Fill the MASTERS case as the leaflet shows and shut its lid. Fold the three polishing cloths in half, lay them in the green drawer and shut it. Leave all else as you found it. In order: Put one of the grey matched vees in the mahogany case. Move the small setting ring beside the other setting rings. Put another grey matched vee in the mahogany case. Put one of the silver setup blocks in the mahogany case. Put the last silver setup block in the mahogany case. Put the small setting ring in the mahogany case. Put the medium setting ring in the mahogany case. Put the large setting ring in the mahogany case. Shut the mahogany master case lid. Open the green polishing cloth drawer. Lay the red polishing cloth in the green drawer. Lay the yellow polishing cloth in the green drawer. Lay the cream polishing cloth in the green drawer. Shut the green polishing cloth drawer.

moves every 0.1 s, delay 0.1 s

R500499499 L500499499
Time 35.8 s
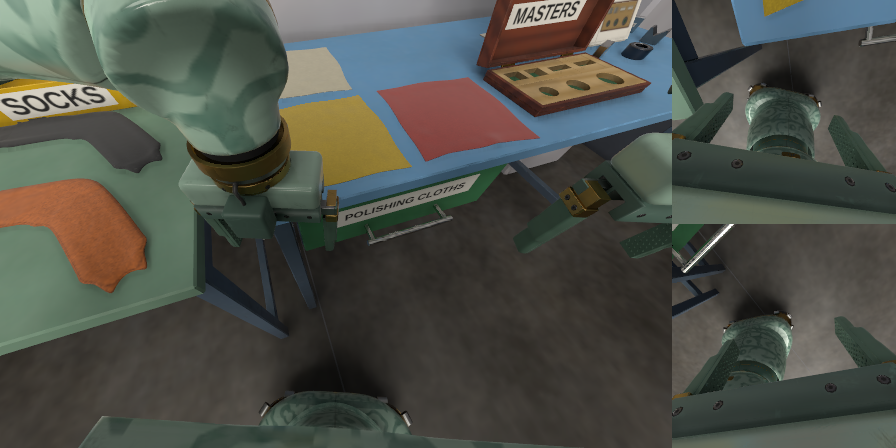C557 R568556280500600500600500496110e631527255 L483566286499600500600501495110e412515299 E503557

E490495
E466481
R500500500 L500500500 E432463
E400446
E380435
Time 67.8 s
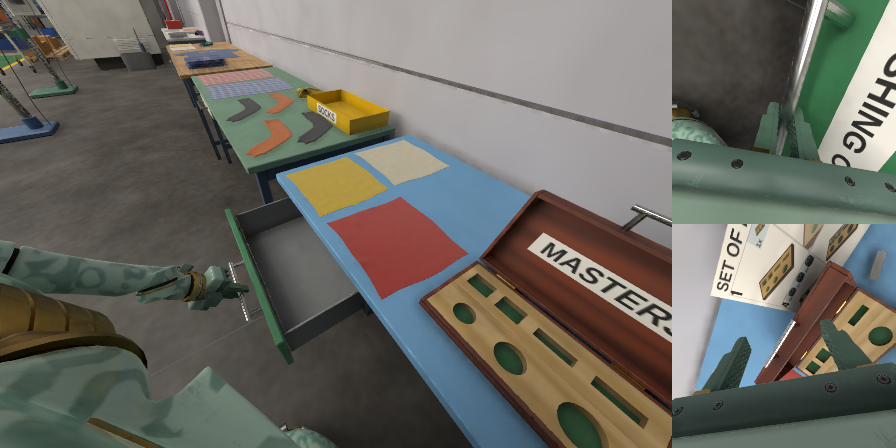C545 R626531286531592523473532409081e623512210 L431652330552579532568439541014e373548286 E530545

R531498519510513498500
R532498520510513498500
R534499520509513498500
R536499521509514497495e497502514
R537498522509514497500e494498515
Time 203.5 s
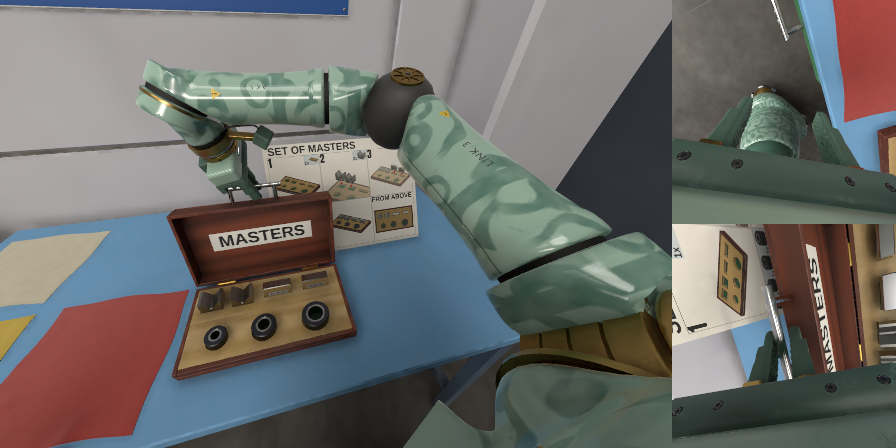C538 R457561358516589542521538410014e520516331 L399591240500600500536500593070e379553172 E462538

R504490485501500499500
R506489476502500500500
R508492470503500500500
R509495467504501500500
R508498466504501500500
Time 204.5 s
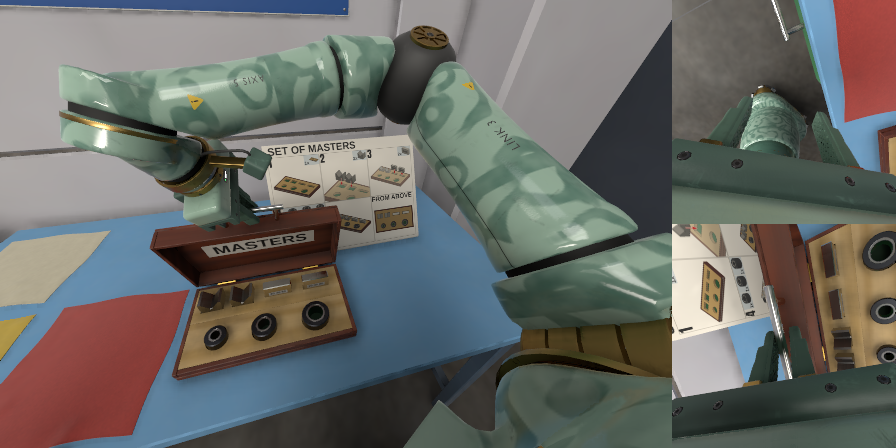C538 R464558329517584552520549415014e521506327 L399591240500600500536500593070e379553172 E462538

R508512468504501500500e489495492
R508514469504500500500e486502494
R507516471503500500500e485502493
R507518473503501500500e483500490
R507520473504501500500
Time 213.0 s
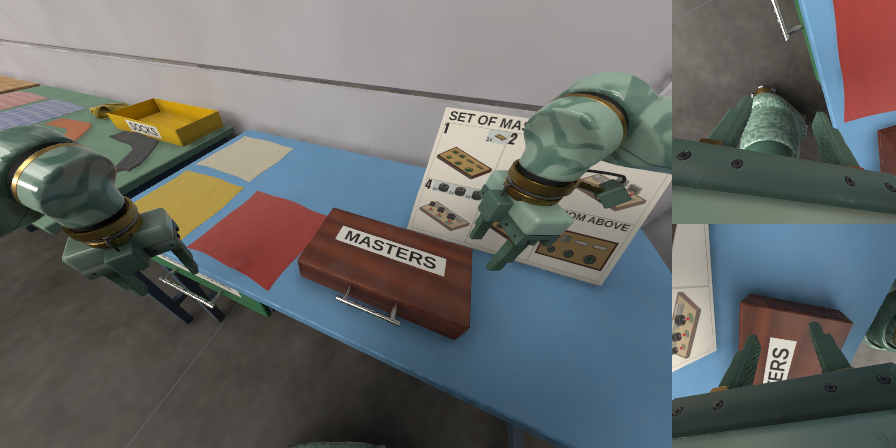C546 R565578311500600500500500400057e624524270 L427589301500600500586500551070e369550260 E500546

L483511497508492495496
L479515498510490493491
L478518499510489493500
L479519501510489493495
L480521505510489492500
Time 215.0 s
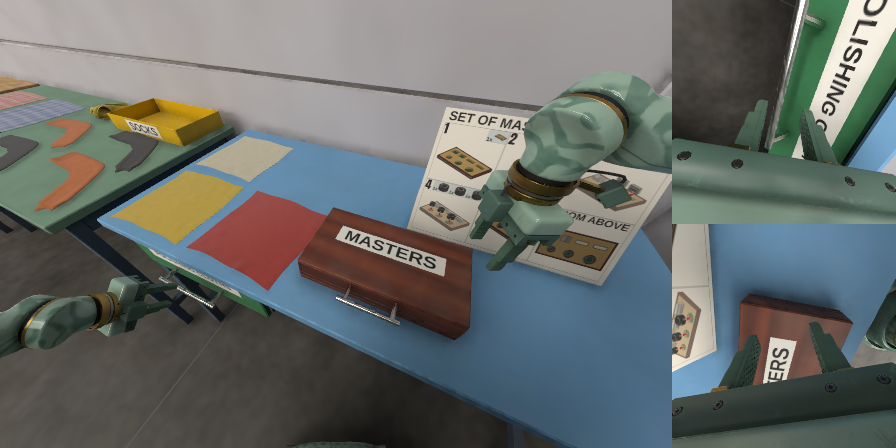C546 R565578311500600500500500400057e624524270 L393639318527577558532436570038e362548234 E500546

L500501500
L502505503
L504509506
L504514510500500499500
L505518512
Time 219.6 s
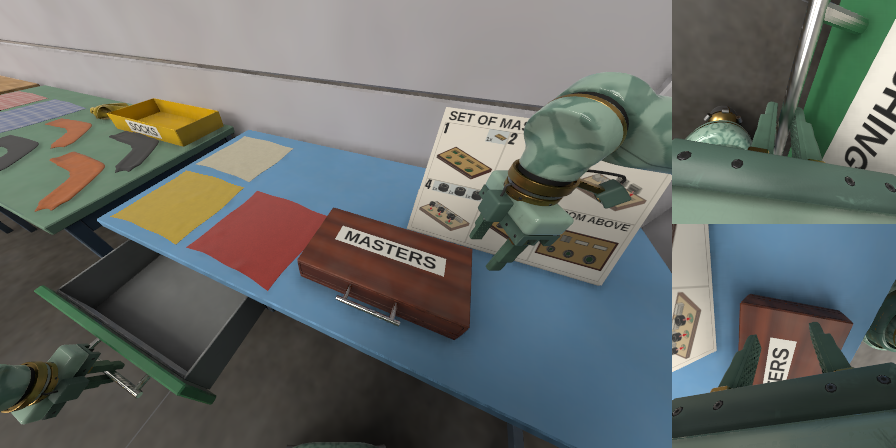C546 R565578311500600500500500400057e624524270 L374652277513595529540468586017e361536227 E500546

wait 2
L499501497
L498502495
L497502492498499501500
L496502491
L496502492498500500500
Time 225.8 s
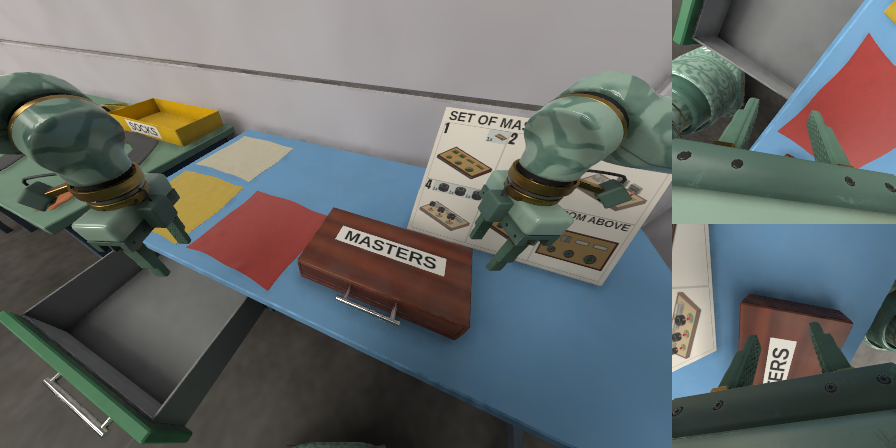C546 R565578311500600500500500400057e624524270 L429579308500600499504501600056e386492260 E500546

B497504494
B492511485
B487520474
L499499498 B483527464
B479533456
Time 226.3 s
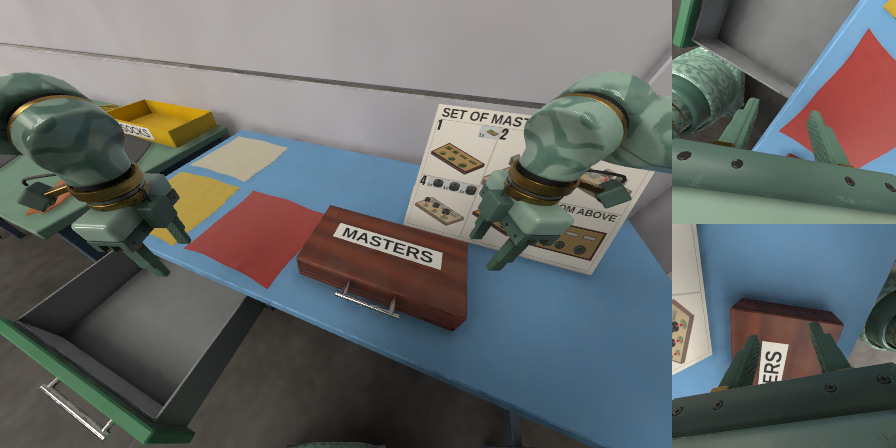C546 R565578311500600500500500400057e623524267 L429579308500600499504501600056e385492260 E500546

B475538449
B474541446
B473543443
B473542444
B474541446
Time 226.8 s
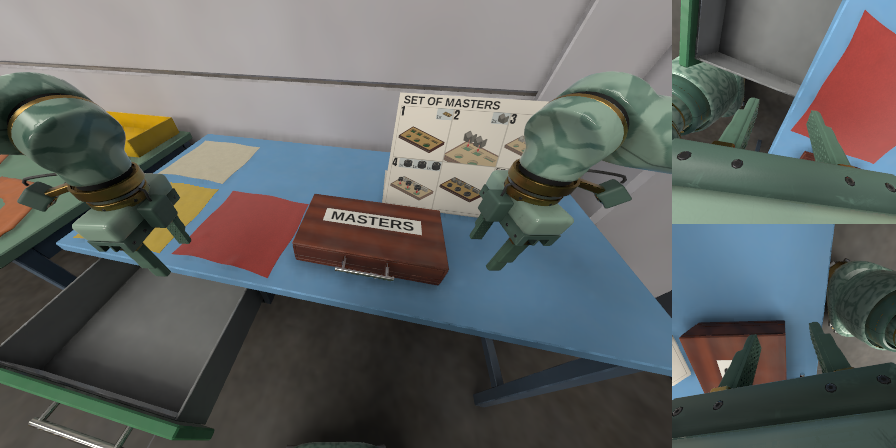C546 R565578311500600500500500400057e624524270 L430579308500600499504501600056e386492260 E500546

B476537451
B480531458
B484525466
B488518475
B493510486
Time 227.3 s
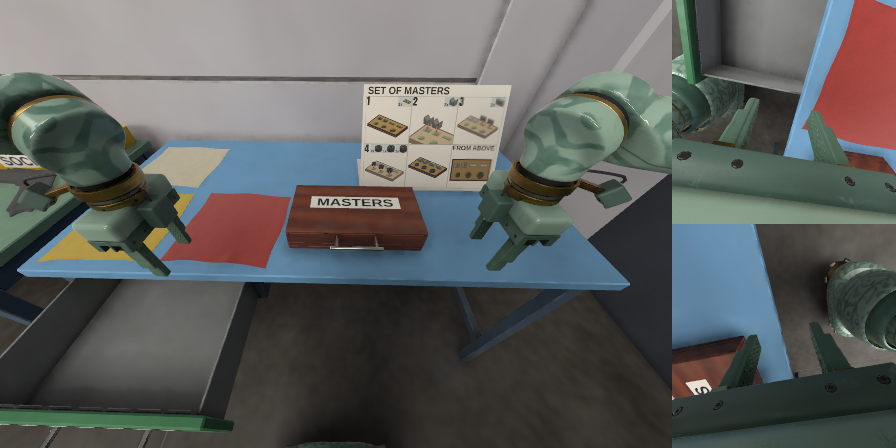C546 R565578311500600500500500400057e624524269 L430579308500600499504501600056e386492260 E500546

B498505496
B500508501
B500516501
B500526500
B501535500
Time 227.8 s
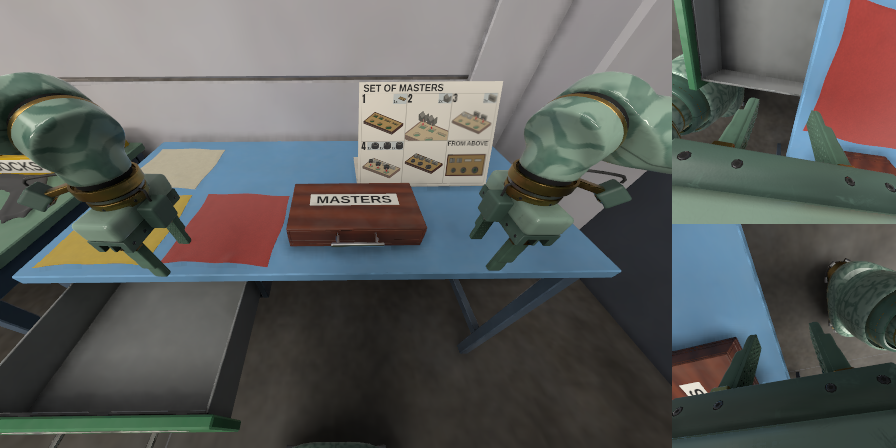C546 R565578311500600500500500400057e623524270 L429579307500600499504501600056e385492260 E500546

B501542500
B500549500
B500554501
B500559501
B501562500
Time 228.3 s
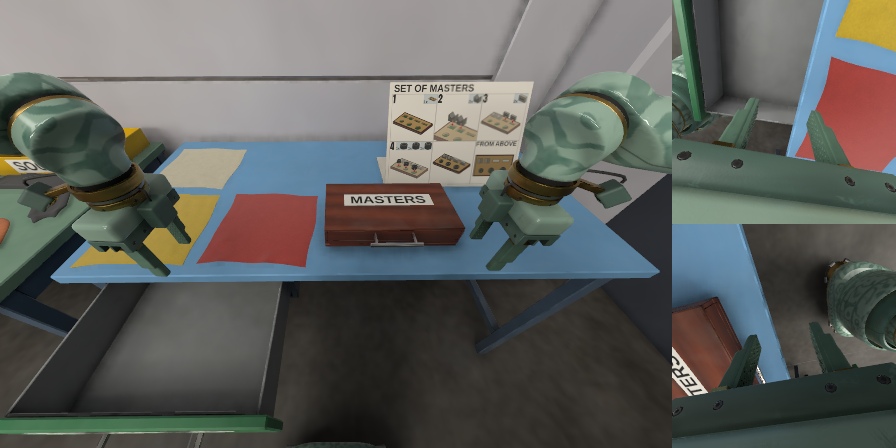C546 R565578311500600500500500400057e620524270 L429579308500600499504501600056e383492260 E500546

B501562500
B501562501
B500561501
B500558500
B500552500
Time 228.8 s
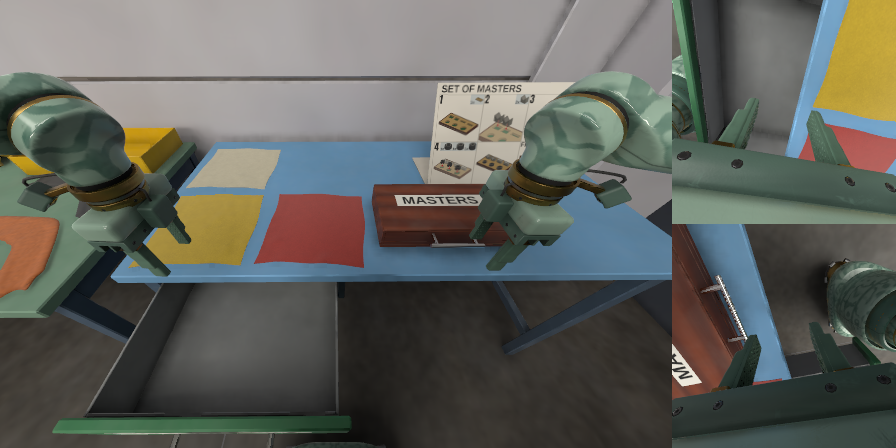C546 R565578311500600500500500400057e624524270 L430579308500600499504501600056e386492260 E500546

B501546500
B501541500
B500533501
B500524501
B500514500
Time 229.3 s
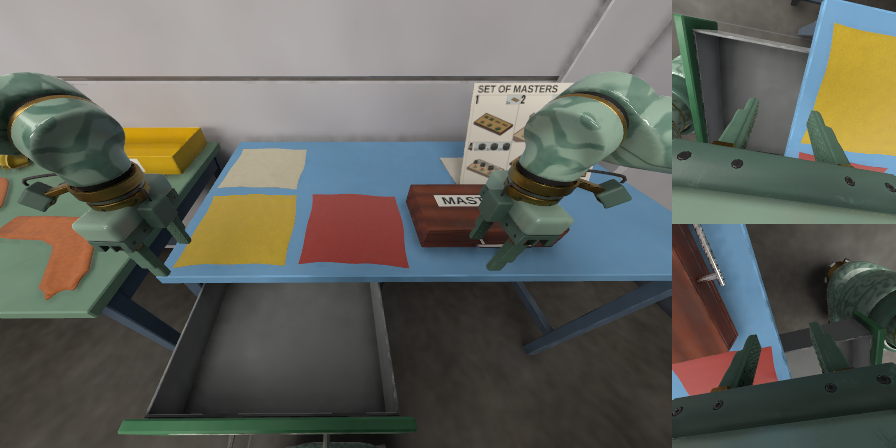C546 R565578311500600500500500400057e624524270 L430580308501600499504501600056e386492260 E500546

hold
hold
hold
hold
hold
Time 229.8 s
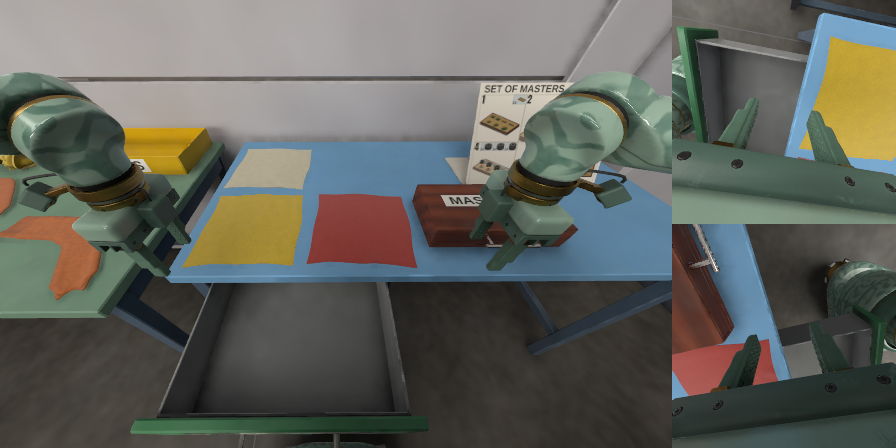C546 R565578311500600500500500400057e624524270 L429579308500600499504501600056e386492260 E500546

hold
hold
hold
L498499500
L495497501501498500500
L490494502502495499500
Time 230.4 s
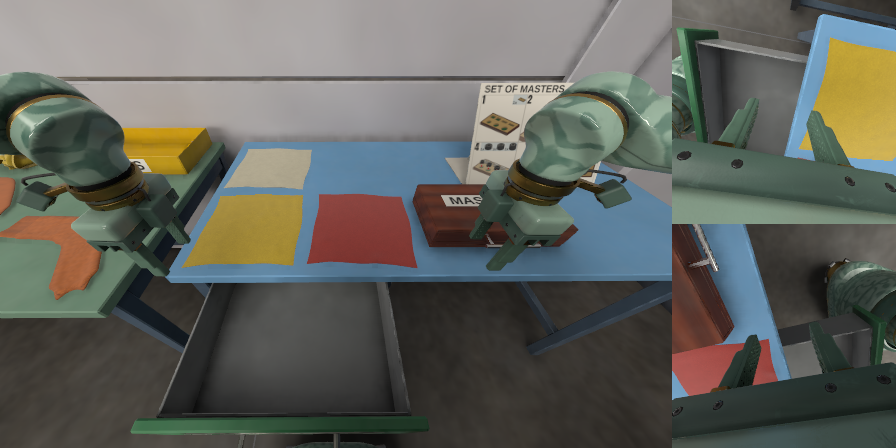C546 R565578311500600500500500400057e624524270 L429579308500600499504501600056e386492260 E500546

L485492502503493499500
L480490502504492498500
L477489503505491498500
L474488502505489497500
L473489501506488495500
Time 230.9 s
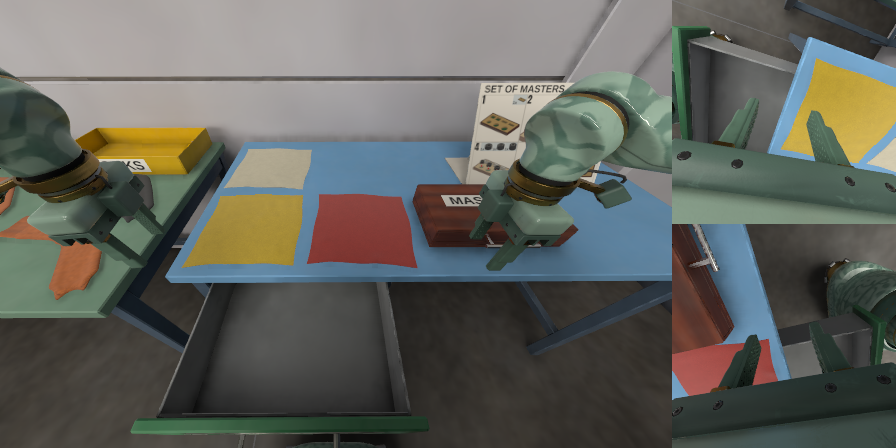C546 R565578311500600500500500400057e624524270 L419574309504600506489494599056e380494251 E500546

L473491500506488494500e477523470
L475493498505487493500e478528471
L479496498505488491500e480533474
L484500499504489490500e481539478
L490503501504490489500e483543483
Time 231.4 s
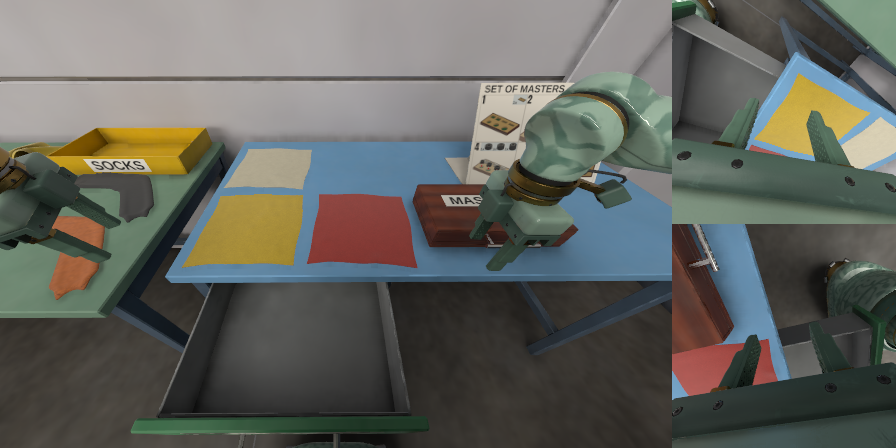C546 R565578311500600500500500400057e624524270 L406571309516597518466488593056e368507235 E500546

L498506504503492487500e486548491
L508506507503495487500e490549500
L517507510503499487500e493551509
L526505513502502488500e498549518
L535501516502504489500e503544528
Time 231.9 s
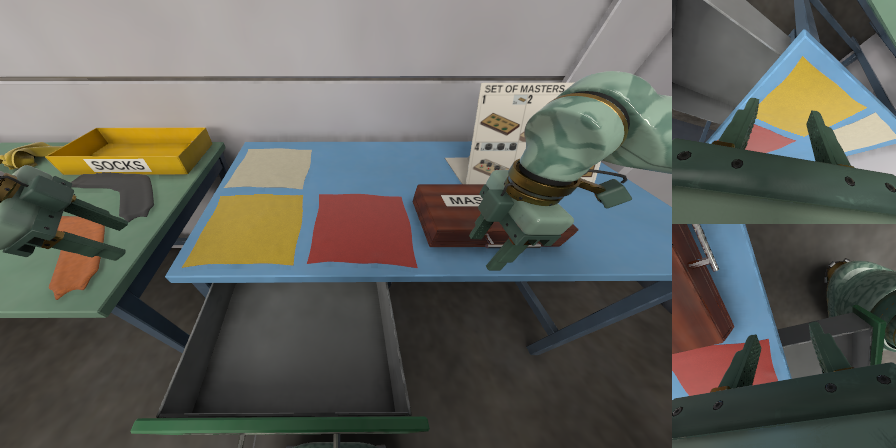C546 R565578311500600500500500400057e624524270 L412575314539589526455494589056e362539234 E500546

L542502517500506491500e508539537
L547507518497509493500e514534546
L552513517494511495500e521528553
L557515514493513499500e527519557
L558511510493514504500e531507558
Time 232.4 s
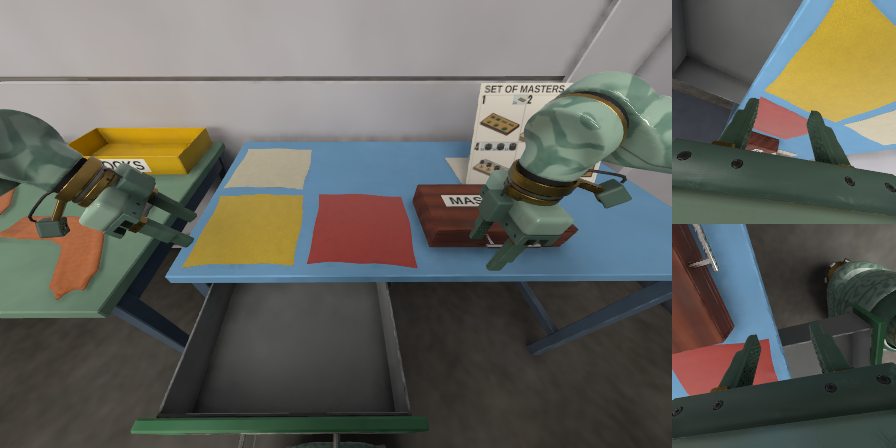C546 R565578311500600500500500400057e624524270 L436579322551585513469504595056e368554254 E500546

L556507507495514508500e534497555
L550504504497513511500e536488550
L545502502498513513500e537482545
L537501501500511514500e536478538
L530500501502509515500e534475531
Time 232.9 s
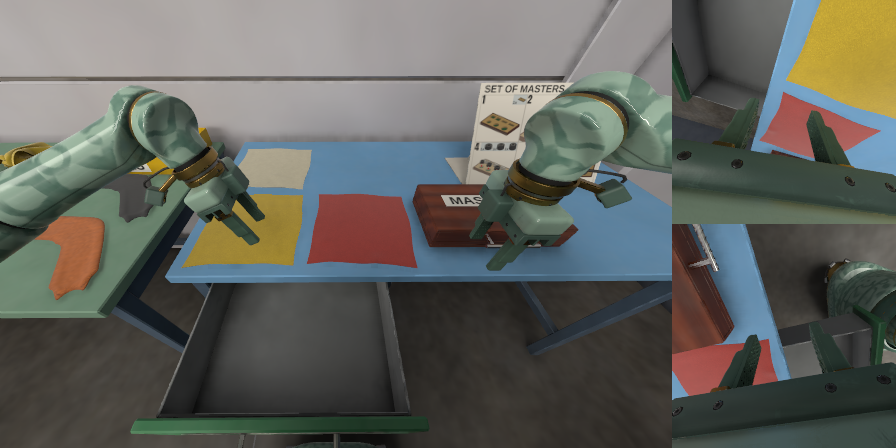C546 R565578311500600500500500400057e624524270 L464582325535594495493508599056e387551283 E500546

L523499501503508516500e532474525
L518498502503506515500e530475520
L513498502503504513500e525478514
L509497502504504511500e520482510
L505497501503503508500e515486507
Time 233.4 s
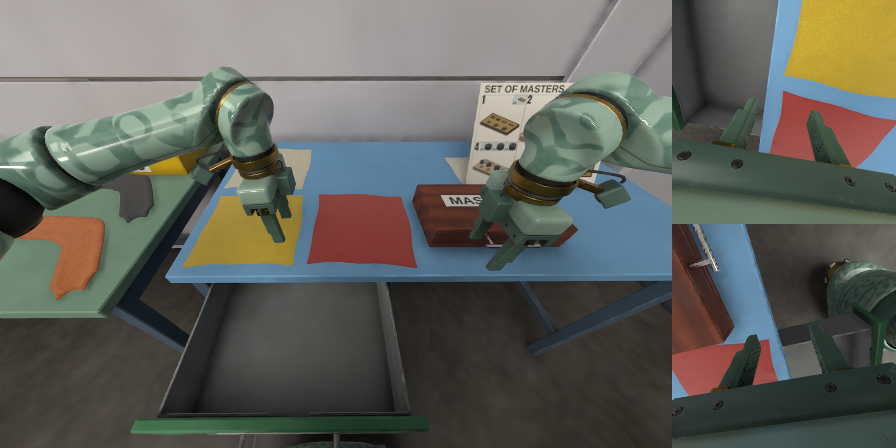C546 R565578311500600500500500400057e624524270 L474582327507600497504503600056e404538296 E500546

L503498501502501505500e510490504
L502499500501500503500
hold
hold
L499499500
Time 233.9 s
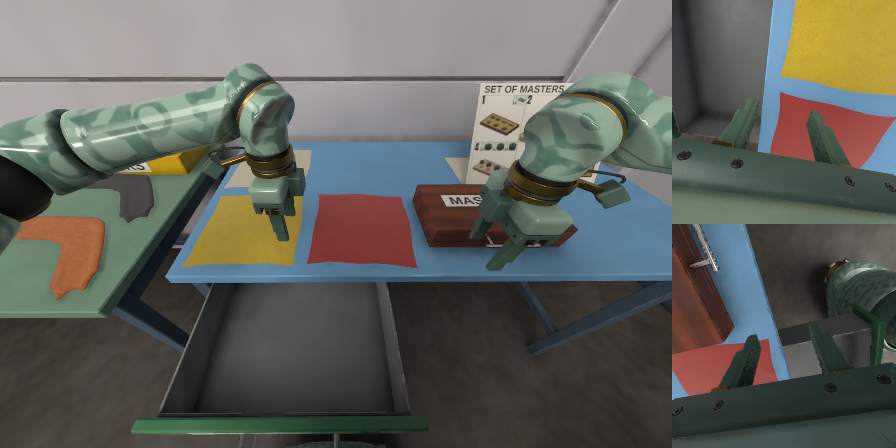C546 R565578311500600500500500400057e624524270 L476582327500600500506500600056e409533298 E500546

hold
R498499502 L501499502
R492500510 L505500508
R486501520500501500500 L508501515
R480501531 L512502523
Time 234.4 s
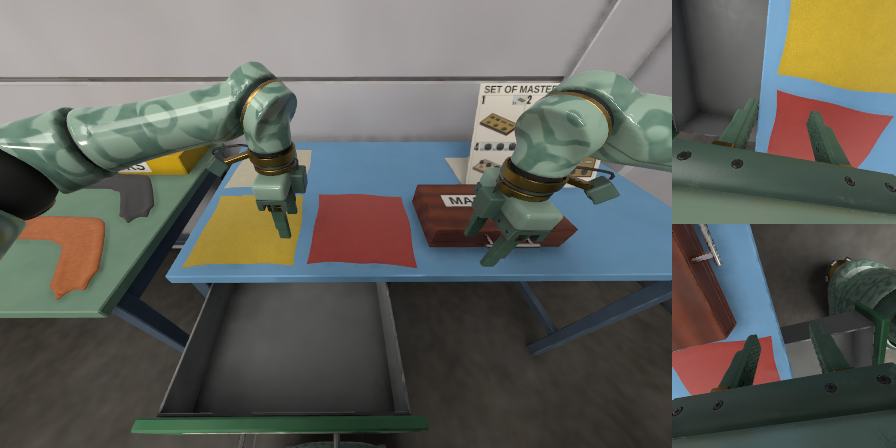C546 R561578316500600500499500400057e621524275 L477582331500600500506500600056e412533300 E500546

R476502538501502500500 L515504527
R476504540501502500500 L516507528
R478506541501502500500 L515509528
R480508543501502500500 L515511528
R483512543501502500500 L515514527501500499500
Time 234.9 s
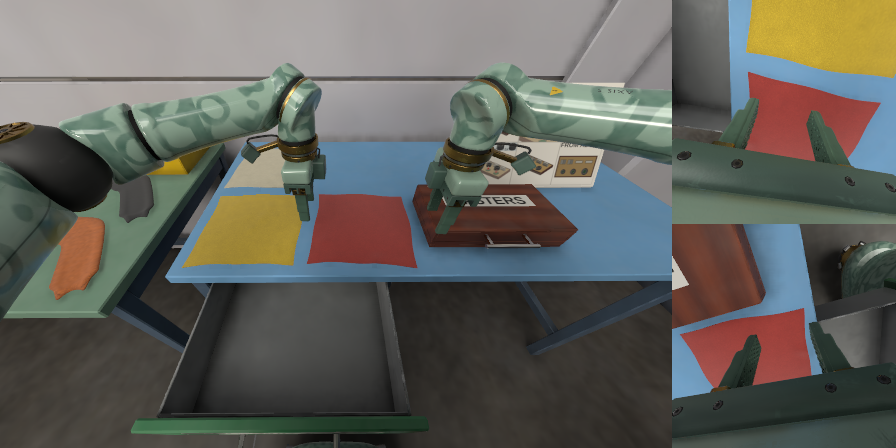C546 R549581338500600499496499400057e604524290 L485586346500600499506501600056e427533304 E500546

R488518541 L514517525
R493525537 L513521523
R497534528 L511525518
R498538518 L509526514
R499532509 L506522510
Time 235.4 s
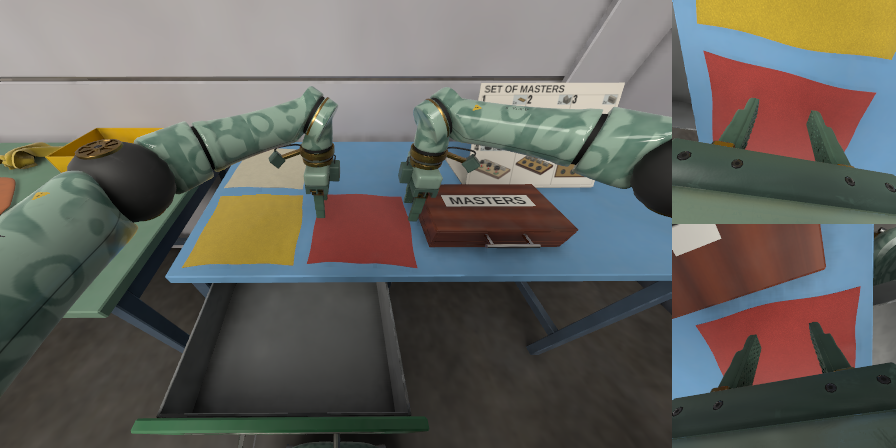C546 R545594354500600499494499400057e591530298 L491596356500600499506501600056e439538305 E500546

R501522503 L504514506
R501510500 L502506502
hold
hold
hold
R499504500 L499505499
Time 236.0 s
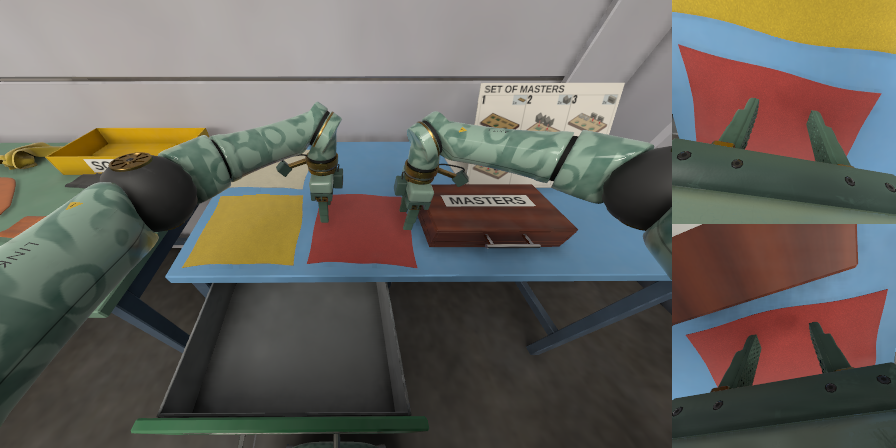C546 R545602356500600500494500400057e589536299 L493602359500600500506500600056e444542305 E500546

R498508500 L498511499
R497509501 L497517500
R498509501 L497520500
R498509501 L498517499
R498508501 L498512499
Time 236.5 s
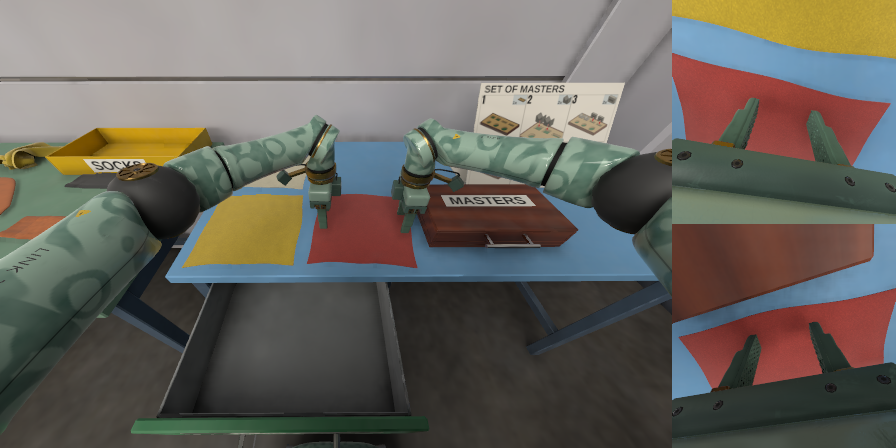C546 R544606357500600500494500400057e588539300 L492610359500600500506500600056e443547304 E500546

hold
R500501500 L500501500
hold
hold
R499499499
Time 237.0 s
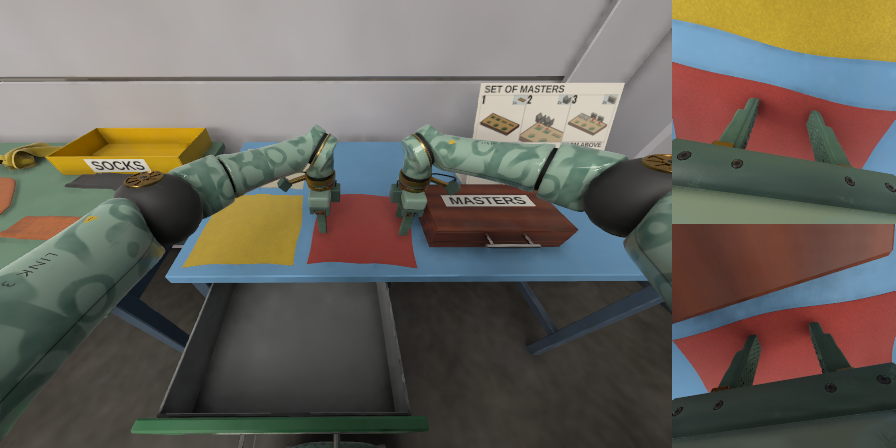C546 R544608357500600500494500400057e587540300 L491612359500600500506500600056e444548304 E500546

R499500499 L500501499
R500502499 L500502499
R500503499 L500502499
R500502500 L500503499
R500502500
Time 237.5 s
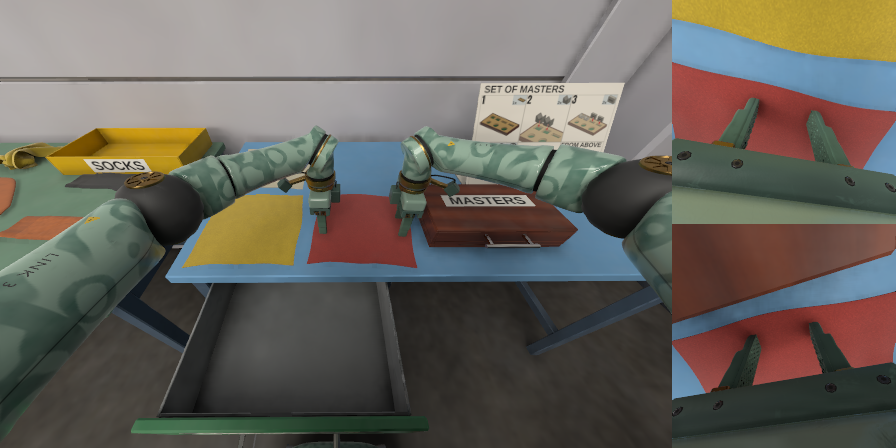C546 R544609357500600500494500400057e587541300 L491613359500600500506500600056e444548304 E500546

R500503499
R500503499500500500497 L500502499
hold
hold
R500503500 L500503499
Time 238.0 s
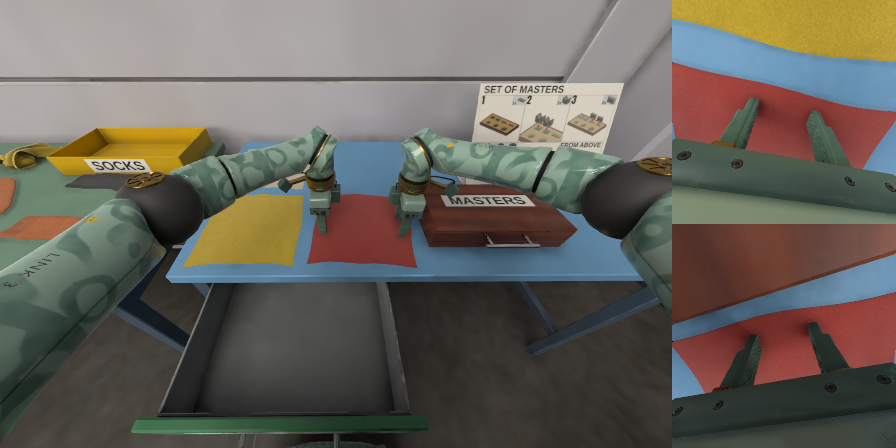C546 R544610357500600500494500400054e587541301 L491613359500600500506500600056e444548304 E500546

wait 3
R500503500500500500495 L500502499500500500493
R500502500
R500502500500500500493 L500503500500500500494
hold
R500503500
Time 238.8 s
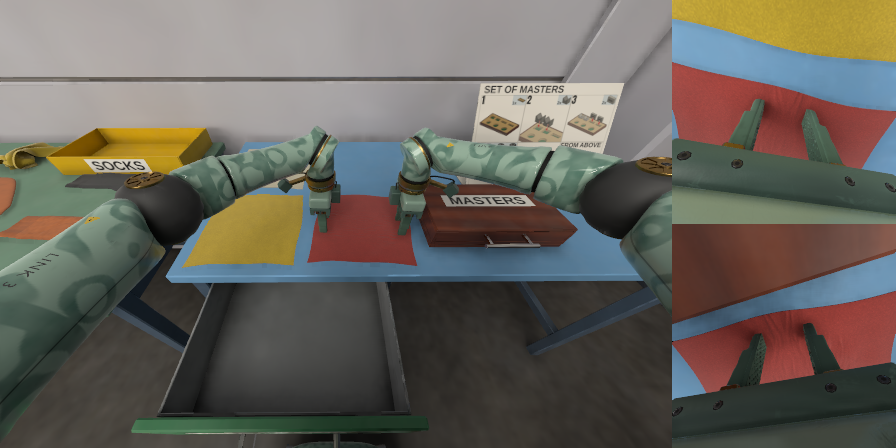C546 R544610357500600500494500400044e587541301 L491613359500600500506500600045e444548305 E500546

hold
R500503500500500501495 L500502500500500500494
hold
R500503500500500500500 L500503500
hold
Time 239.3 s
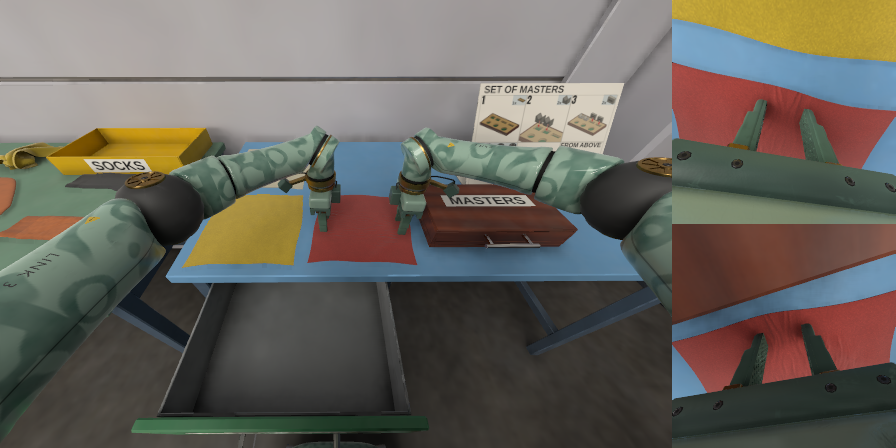C546 R544610357500600500494500400040e587541301 L491613359500600500506500600040e444548305 E500546

R500503500500500500494 L499503500500500500494
hold
hold
hold
R500503500500500500494 L500503501500500500494
hold
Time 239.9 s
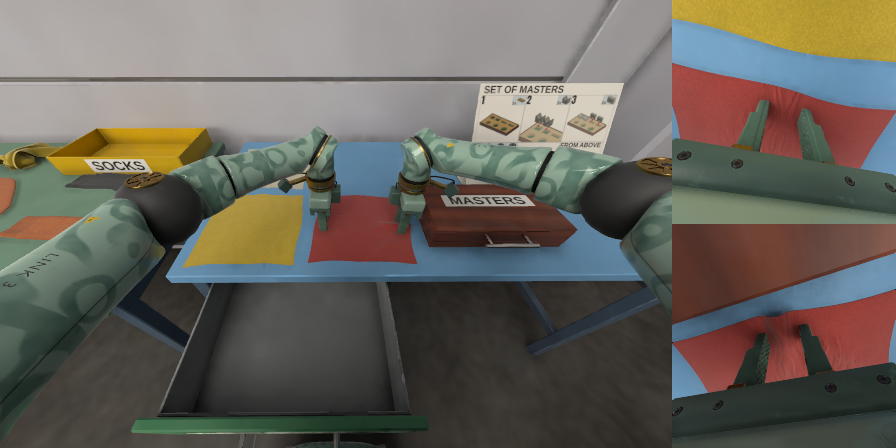C546 R544610357500600500494500400030e587541301 L491613359500600500506500600029e444548305 E500546

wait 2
R500503500500500500493 L500502500500500500495
hold
L499503500
hold
R500503500500500500495 L500503500500500499493
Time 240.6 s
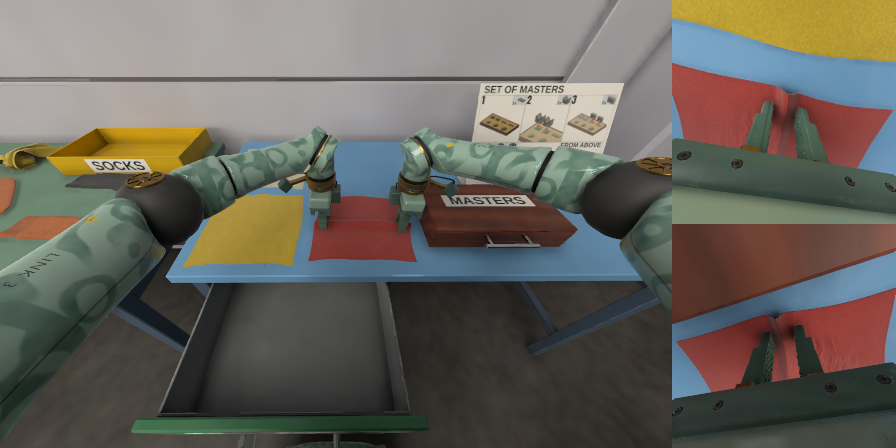C546 R544610357500600500494500400024e587541301 L491613359500600500506500600025e444548305 E500546

hold
hold
hold
R501503500500499500494 L500503500500500500495
hold
